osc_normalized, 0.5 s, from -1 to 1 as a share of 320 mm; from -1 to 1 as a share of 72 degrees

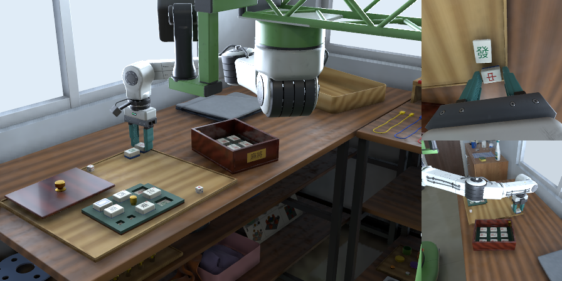R 933 -116 32, 0 0 -100, 100 7 0, 48. Base. Camera -253 926 675, 60 -70 -38, -76 -65 -1

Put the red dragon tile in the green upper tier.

[-0.001, -0.002, -0.003, 0.000, 0.000, 0.000, 0.40, 0.000, 0.000, 0.000]
